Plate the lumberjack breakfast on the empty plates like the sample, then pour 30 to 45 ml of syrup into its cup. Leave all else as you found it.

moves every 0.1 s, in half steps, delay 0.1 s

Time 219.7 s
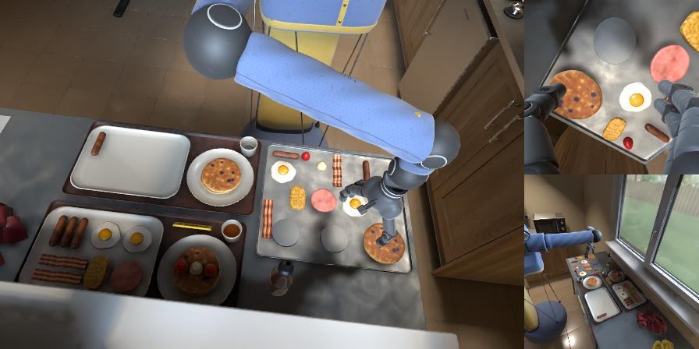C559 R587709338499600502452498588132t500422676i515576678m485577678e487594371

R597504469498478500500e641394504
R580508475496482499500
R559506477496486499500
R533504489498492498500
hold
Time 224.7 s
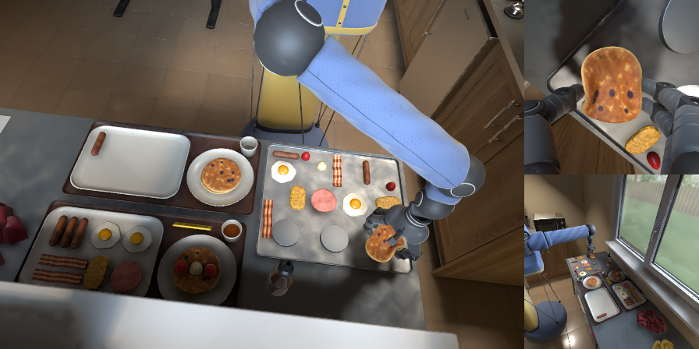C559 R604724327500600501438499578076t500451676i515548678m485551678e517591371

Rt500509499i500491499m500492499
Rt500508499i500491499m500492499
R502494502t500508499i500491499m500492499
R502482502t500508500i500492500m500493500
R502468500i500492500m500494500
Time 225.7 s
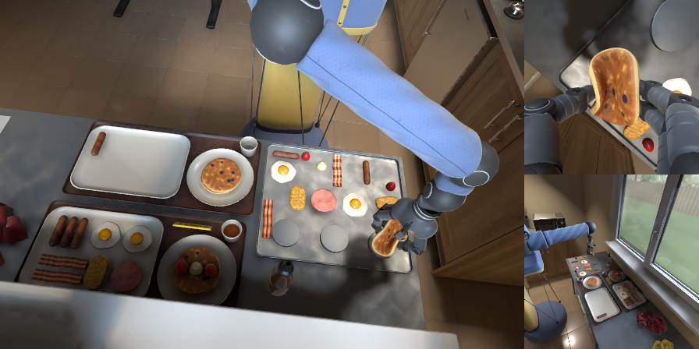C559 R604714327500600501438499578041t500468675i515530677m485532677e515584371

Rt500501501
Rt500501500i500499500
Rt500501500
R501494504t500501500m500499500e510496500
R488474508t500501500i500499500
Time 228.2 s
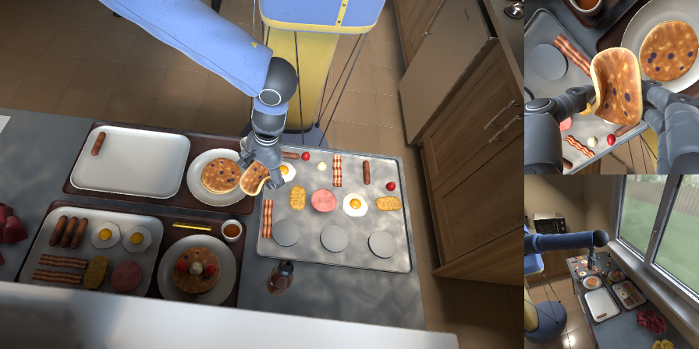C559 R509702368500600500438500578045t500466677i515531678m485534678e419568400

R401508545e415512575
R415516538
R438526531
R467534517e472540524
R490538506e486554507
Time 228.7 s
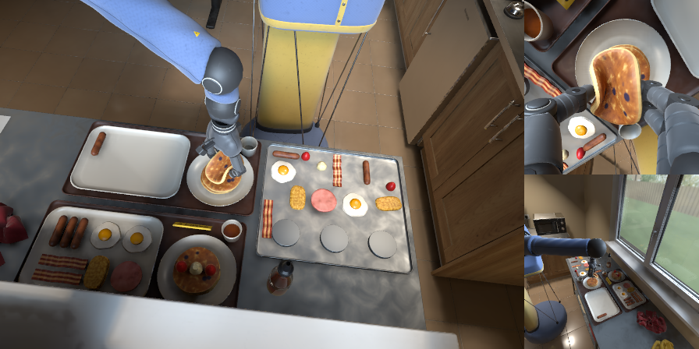C559 R485707379500600501438500578045t500466677i515531678m485534678e399571418

R502536502e494548499
R502528502e498530498
R502518502t500500499i500501500m500500499e500516498
R502508502t500499500i500502500m500500499e500510500
R502502500t500491500i500511500m500508500e497512503
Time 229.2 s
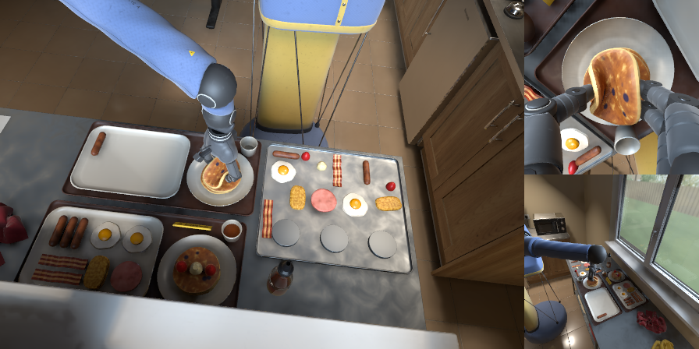C559 R484716379499600501438499578046t500465677i515531678m485534678e398580418

R502504502t500498500i500504500m500502501e497512503
R502506502t500491500i500511500m500510501
R502506502t500496499i500505500m500505500
R501508504t500487499i500514499m500514499
R499506506t500493499i500508499m500508499
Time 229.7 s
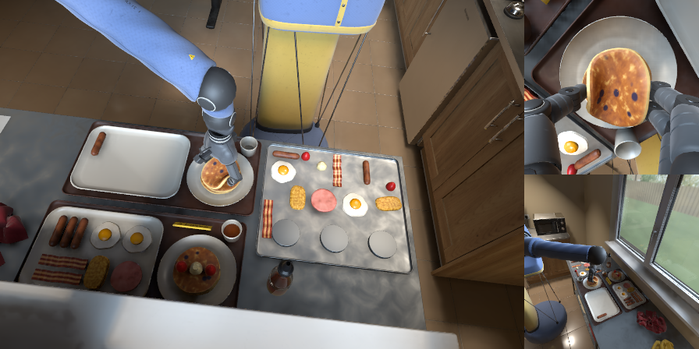C559 R484718379499600501438499578067t500454677i515544678m485544679e398582418

R499506506t500487499i500515499m500514499
R498504508m500505500
R498502508t500484499i500512500m500509500
R498500508t500489499i500501500m500502500
R499498506t500492500i500506500m500509500
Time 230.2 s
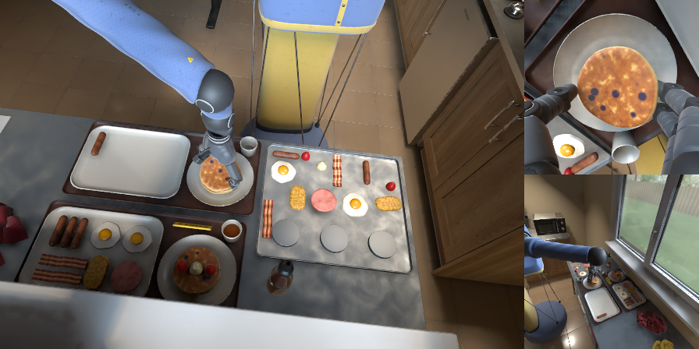C559 R483720381500600501438499578100t500437676i515561677m485558678e397583418

R499496504t500492501i500511500m500514500
R499496504t500494501
R502496502t500497501i500506500
hold
hold
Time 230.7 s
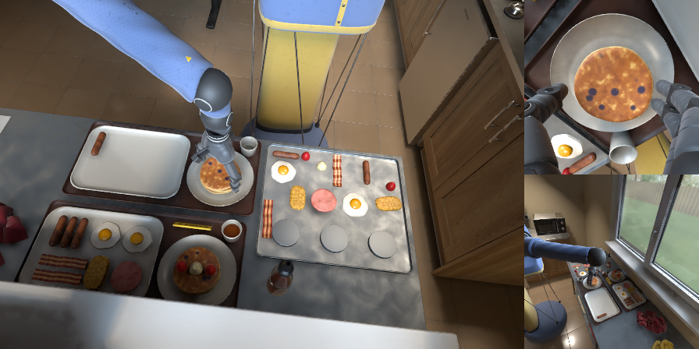C559 R482720381500600501438499578126t500425676i515573678m485573678e396583419

hold
R514472503
R530448503t500506500i500495500m500495500
R564446500500498502500t500513500i500487500m500488500e535468463
R594460501502496502500i500487500m500488500e562478436
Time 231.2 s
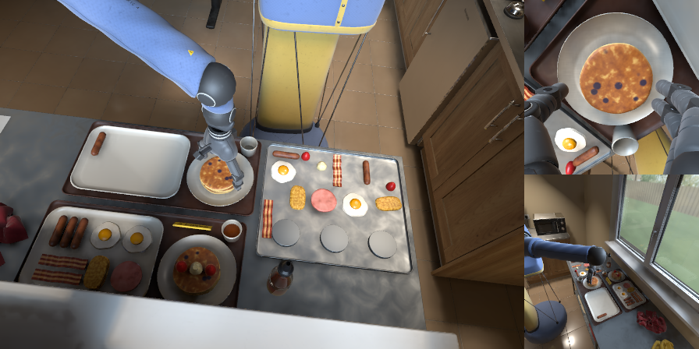C559 R485715381500600501438499578124t500426677i515572678m485572678e397581418

R615474498502496500500t500508500i500487500m500488500e579484424
R619486501t500504500i500487500m500487500
R617490500500496500500t500504500i500487500m500488500
R615496502500494500500t500506500i500487500m500488500
R616496502t500508500i500488500m500488500e599504435
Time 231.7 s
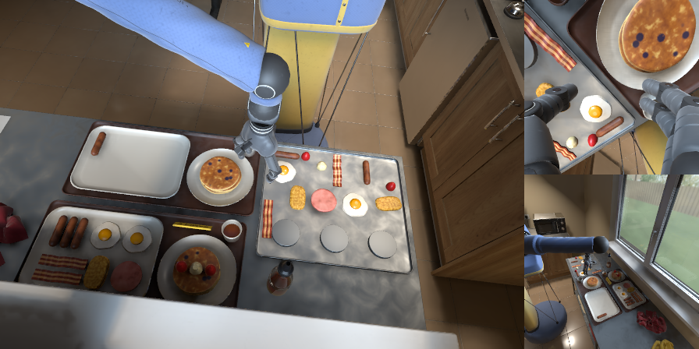C559 R512709381499600501436498576090t500439677i515551678m485553678e419577399

R617498500500496498500t500509500i500488500m500488500e600504441
R619496501t500509500i500488500m500488500e603506446
R617498500498496500500t500512500i500496500m500490500
R617498500498494500500t500512500i500496500m500495500
R616498502t500512500i500497500m500496500
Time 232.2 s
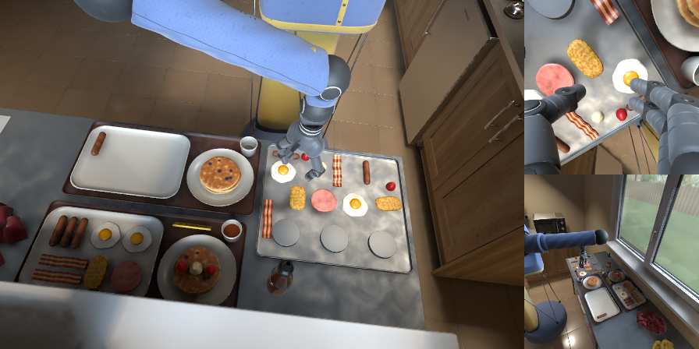C559 R543709381499600501433498574060t500453677i515535678m485535678e448578382

R617496500500496498500t500501500i500499500m500499500e604508466
R617498500500494498500t500503499i500496499m500495499e607506471
R617496500t500501500i500501500m500501500
R618498503498496500500t500505499i500498500m500498500
R617498500498496500500t500507499i500497500m500497500
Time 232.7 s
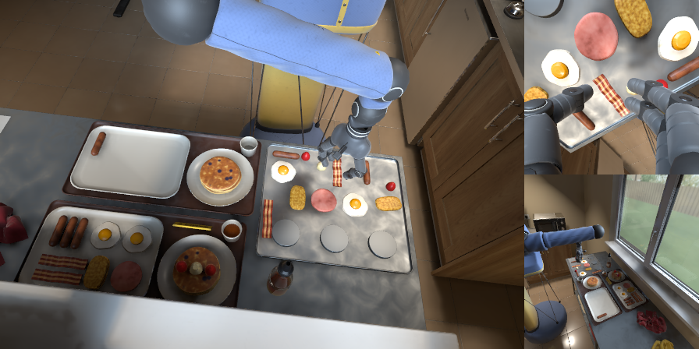C559 R574709380499600502429498571047t500462676i515532677m485531678e477580373

R617498500498496500500t500500501i500501500m500500501
R617498500498496500500t500502500i500498500m500498500e608508494
R617500500500496498500t500500501i500501501m500502501e607506500
R613502499500496498500m500502500e600512502
R606506502498496500500m500502500
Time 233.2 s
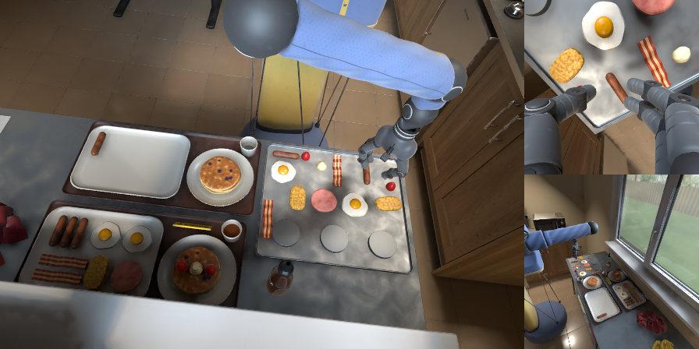C559 R604709380499600501427498568042t500466676i515530678m485530678e507582371

R588508502
R563516502
R531508499
hold
hold
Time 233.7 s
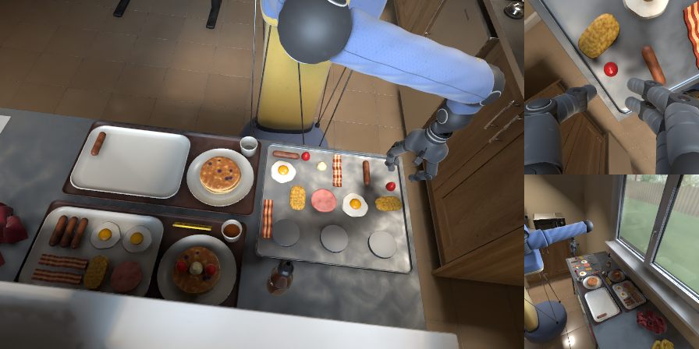C559 R624712380498600501426498567043t500467677i515531678m485532678e526585373

hold
hold
hold
R497514497500506500500
R489530493500512500500
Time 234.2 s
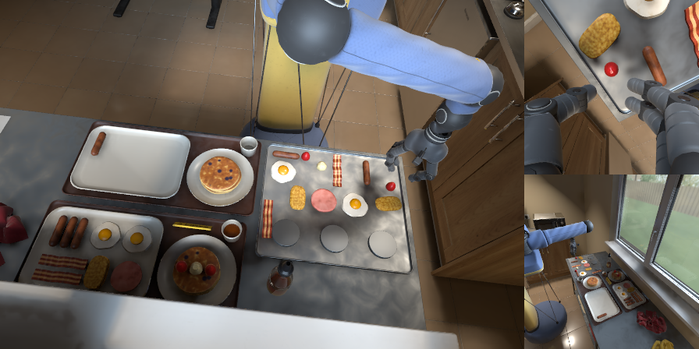C559 R624712380499600501426499567043t500467677i515531678m485532678e526585373

R484542490500520500500
R486548491500524500500
R491550494500518500500
R497544497500508500500t500505500i500495500m500496500
R500536502t500513500i500488500m500488500
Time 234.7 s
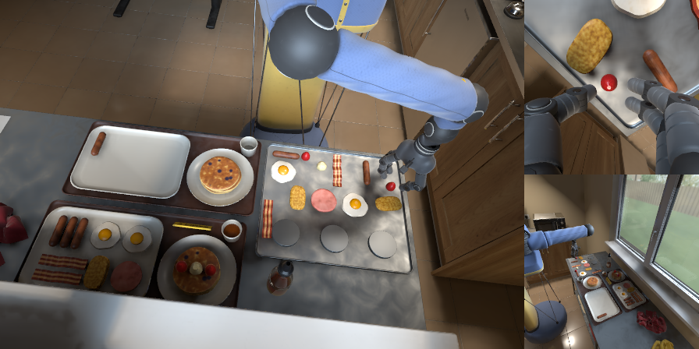C559 R621723377499600501437498578043t500467677i515531678m485532678e523595372

R500526502498502500500t500513500i500487500m500488500
R500514502t500512500i500488500m500487500
Rt500504499i500497499m500497499
Rt500506498i500495498m500496499
Rt500506498i500494498m500496499
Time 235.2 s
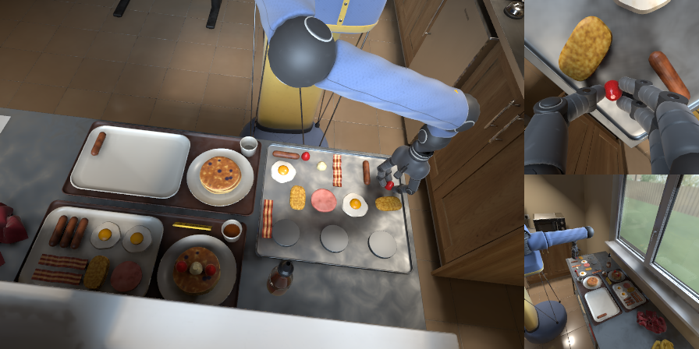C559 R621729377499600501438499579016t500480677i515519679m485518678e523599372

Rm500496499
hold
hold
R502496502
R502484502
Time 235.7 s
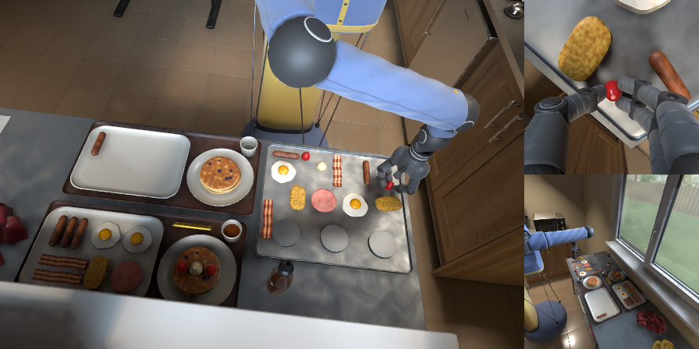C559 R621729377499600501438499579013t500482676i515518678m485516678e523599372

R502468502
R502448502
R500438502e493458496
R500454500e496468499
hold
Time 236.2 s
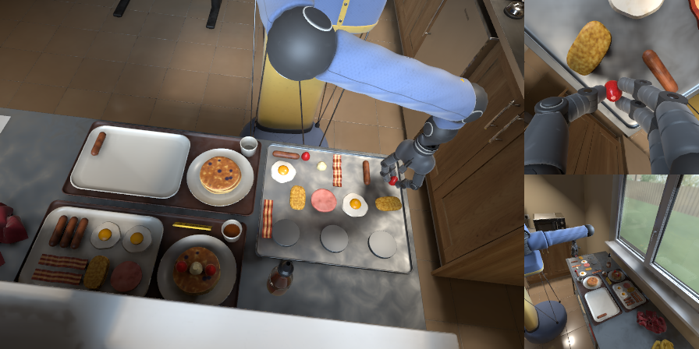C559 R621720377499600501438499579012t500482676i515518678m485516678e522593372

hold
hold
hold
hold
R489466504e490468500
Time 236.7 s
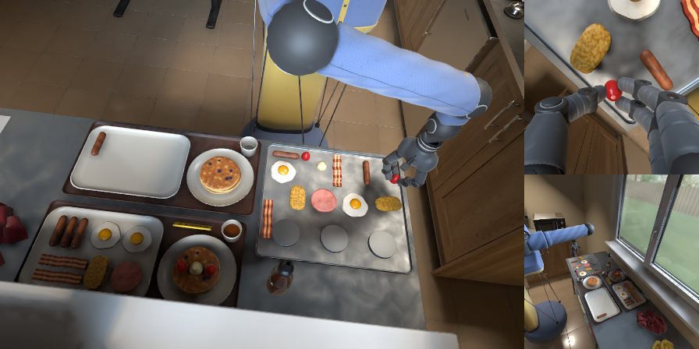C559 R621718377499600501438499579012t500482676i515518678m485516677e522591372

R473434502e477418501
R442424503e445410500
R415438505
R394458504
R387474503
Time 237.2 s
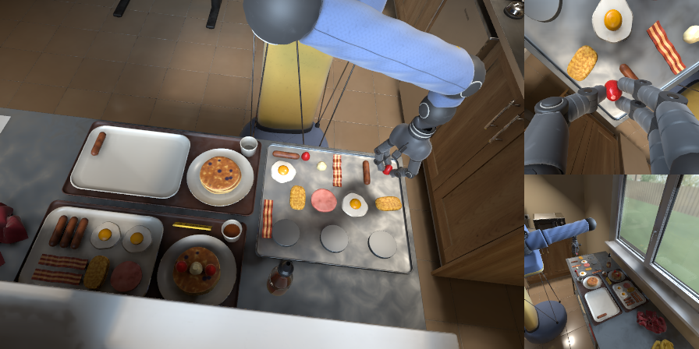C559 R607704378499600500438499579012t500482676i515518678m485516677e511576372

R386486505
R388492507e393488508
R388496507e396490513
R388498505e391490518
R386500505e388494523
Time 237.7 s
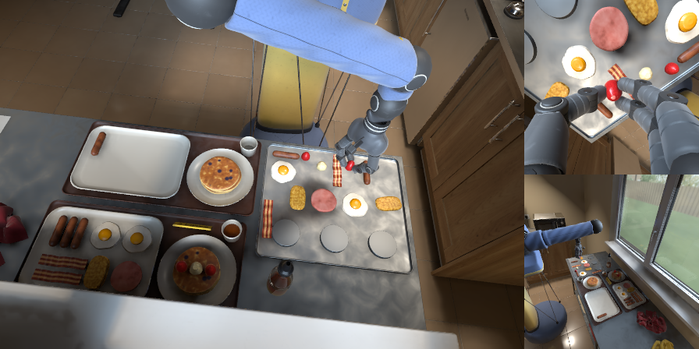C559 R576701378500600500438499579012t500483676i515518678m485516677e482571374

R387496503e389494528
R386498505e384500533
R386500507e380516538
R388498507
R388498505
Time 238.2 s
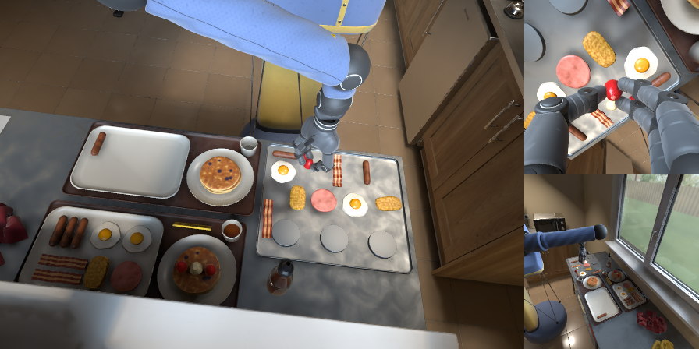C559 R546702379500600501438499579012t500483676i515518678m485516677e451571382

R390498505
R388498505e396498560
R388498505e396496566
R388500505e402500570
R388506505e405508573
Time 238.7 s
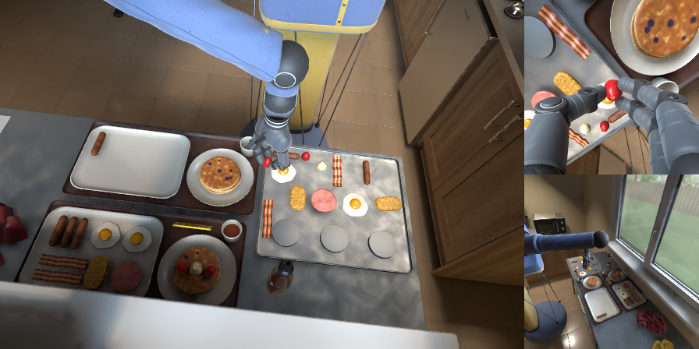C559 R515702380500600501438499579012t500483676i515518678m485516677e423571397

R392510504e409512574
R411520504e431518560
R437526504
R469536503
R491538502
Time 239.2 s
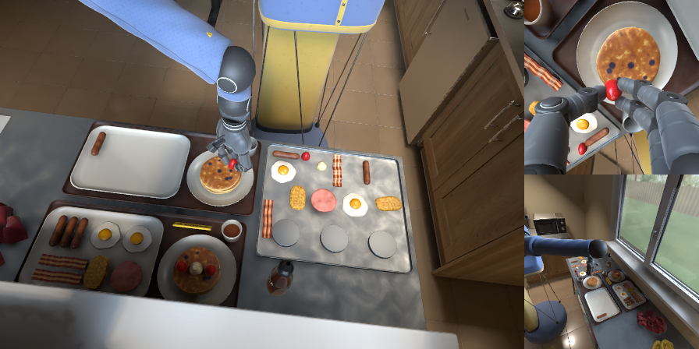C559 R492707381500600501438499579012t500483676i515518678m485516677e403574413

R502538500
R504536501
R502530502
R501520504
R502508502
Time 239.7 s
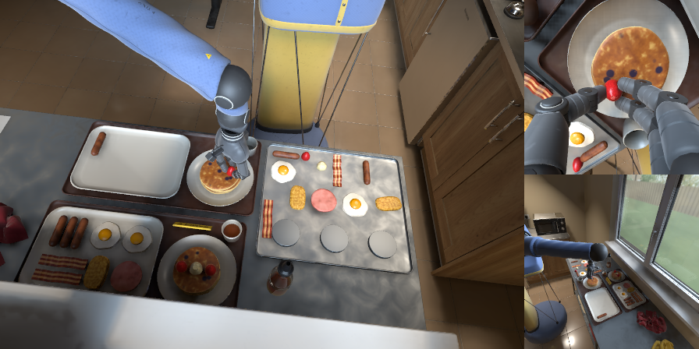C559 R491717381499600501438499579012t500483676i515518678m485516677e403580412

Ri500496499
R502498500t500500499i500500499m500502500
R502500502t500492500i500506500m500509501
R502500502t500487501i500511500m500513501
Rt500488501i500510500
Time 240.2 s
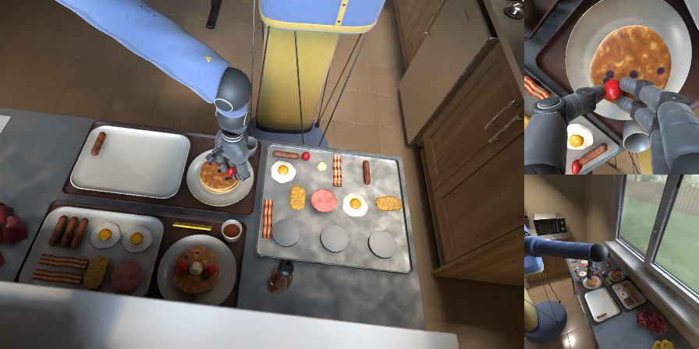C559 R491718381499600501438499579021t500478676i515522678m485521678e403582412

Rt500493500i500506500
hold
hold
R503480503e497484503
R502460502
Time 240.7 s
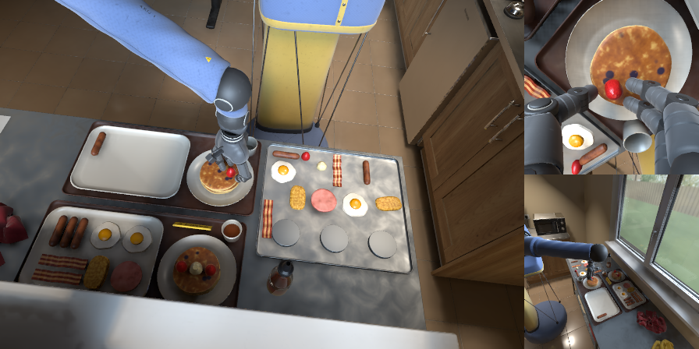C559 R491718381499600501438499579038t500469677i515529678m485529678e403582412

R502450500
R502454502
R502470502
hold
R504496501
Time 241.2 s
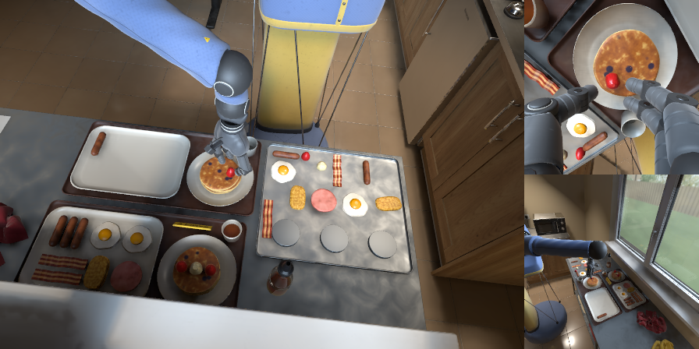C559 R491709381499600501438499579038t500469677i515529678m485529678e402575414

hold
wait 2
Rt500497501i500503501m500504501
Rt500483505i500518504m500518504
Rt500465505i500533504m500539504
Rt500450500i500550500m500546500
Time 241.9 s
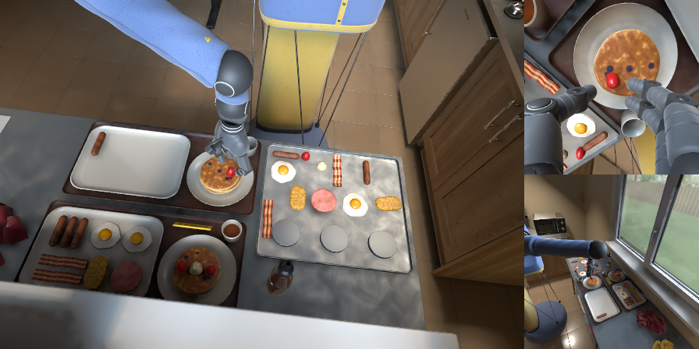C559 R491709381499600501438499579049t500464679i515534680m485535680e402575414

Rt500459497i500544496m500542496
Rt500474495m500526495
Rt500490497
Rt500496498
Ri500502499
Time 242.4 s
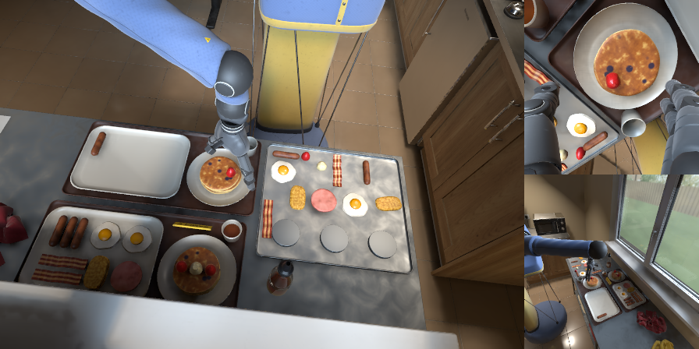C559 R491709381499600501438499579153t500410678i515589679m485589679e402575414

R516492500t500507499i500493499m500493499
R542484495500504500500t500511500i500489500m500489500
R572480490500508500500t500511500i500489500m500489500e552490454
R597484487500510500500t500509500i500489500m500489500e572492438
R612488485500512500500t500507499i500489499m500489499e588498430
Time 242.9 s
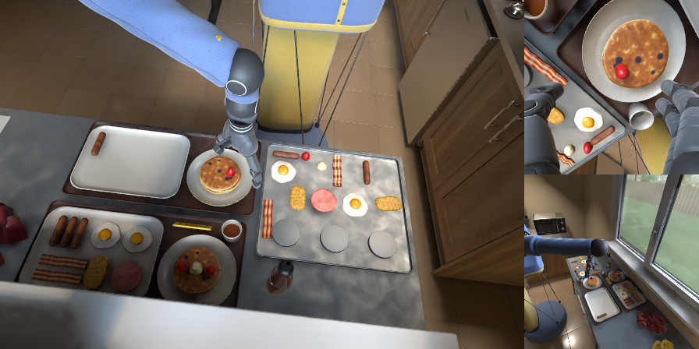C559 R499706379499600501441499580137t500419677i515579678m485579679e408574408

R616492486500512500500t500506499i500489499m500489499e592504431
R616496486500514500500t500505500i500489500m500489500e595508434
R614498487500514500500t500507500i500487500m500488500e596512440
R616498486500514500500t500508500i500487500m500487500e595512444
R616498486500516498500t500509500i500488500m500488500e593514452
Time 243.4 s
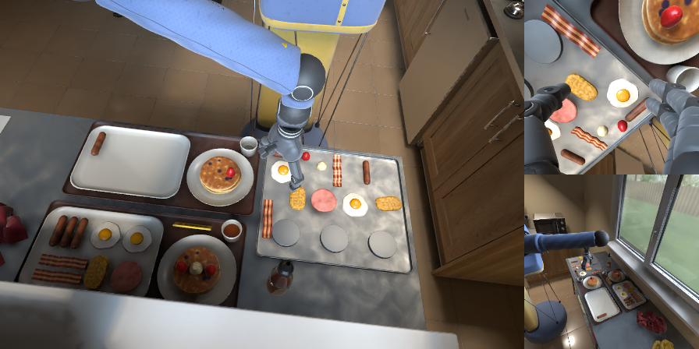C559 R529705375499600501451498587110t500430677i515561678m485562678e434574389

R617496484498516498500t500509500i500488497m500488498e596512456
R616500486498516500500t500509500i500488493m500488493e600516459
R616496486498516500500t500509500i500490491m500488488e601516464
R616496486500516500500t500509500i500494493m500494493e602516468
R614498485498516500500t500510498i500497494m500497494e598514473
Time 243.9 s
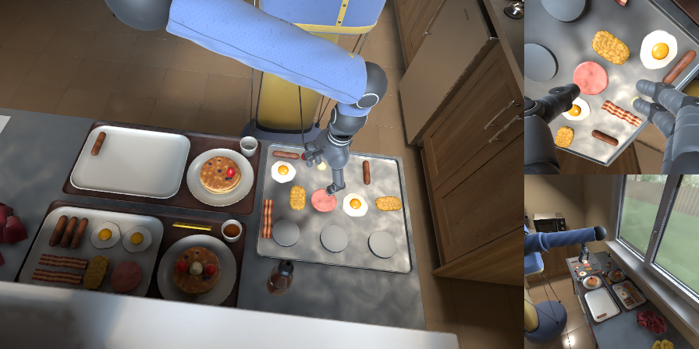C559 R559705371499600502464498593075t500444677i515541671m485541671e462577377

R614500485498516500500t500511491
R616498486498516498500t500511489i500501500m500501500
R618498486498514498500t500503501i500498499m500498499
R614500485498514500500t500499502i500500499m500500499e615496492
R617502484498514500500t500502495m500500499e626478498
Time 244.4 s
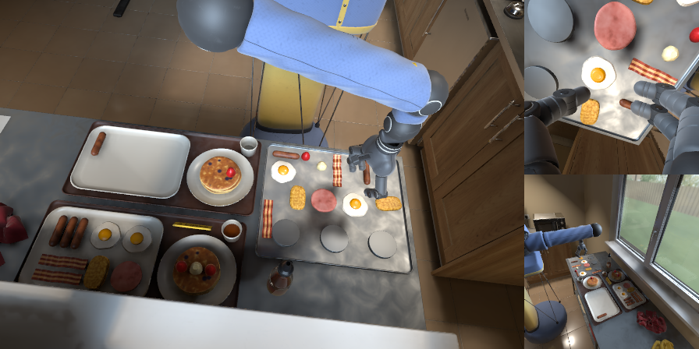C559 R589705366500600502478498597058t500459669i515539666m485538666e490581372

R614510485498514500500t500503496i500499500m500499500e615492502
R608520486498512500500t500501495i500501500m500501500e606524504
R589530490498510498500t500500497i500501500e581534504
R557538493498508498500i500501500m500501500e554536504
R527534498e530536503
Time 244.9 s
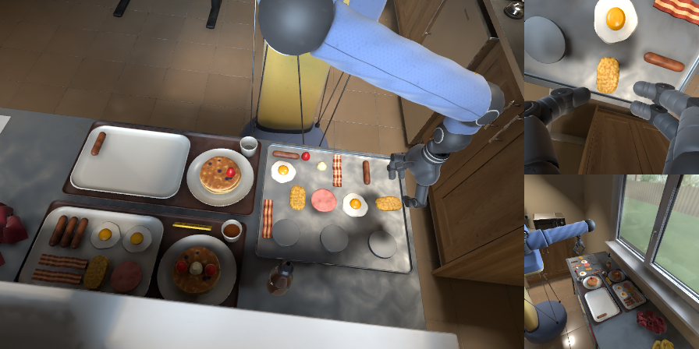C559 R618709362499600502489498599056t500460665i515538665m485538665e519581372

R508514500
hold
hold
hold
hold
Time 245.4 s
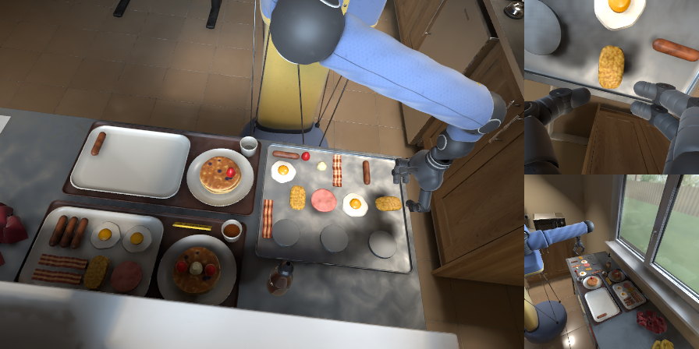C559 R621714362500600501491499600056t500460664i515538665m485538665e523585372

hold
R500500500
hold
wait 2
R487522501500502500500
R475548500500504500500
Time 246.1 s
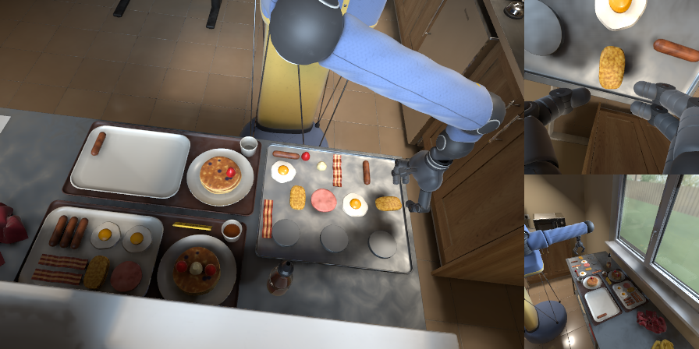C559 R621714361500600501491499600056t500460664i515538665m485538665e523585372

R475566500
R484568500500502500500
R493558503
R500538502t500503497i500495495m500495495
R502520502t500510496i500494498m500495498
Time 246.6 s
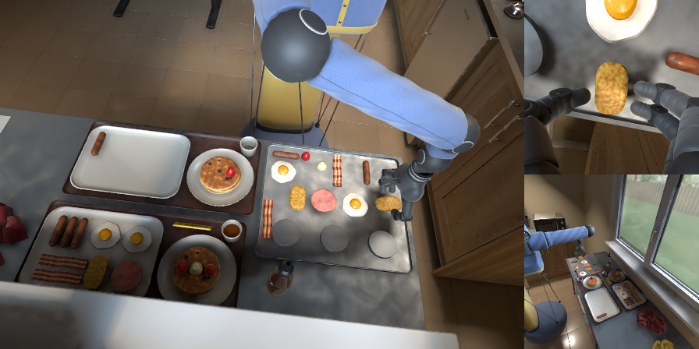C559 R616730361500600502493498600056t500460664i515538665m485538665e520596372

R502510502t500502500i500499500m500499500
R502506502t500499500i500498498m500498498
R502506502t500505498i500497497m500497497
Rt500501498
Rt500502499i500497499m500496499
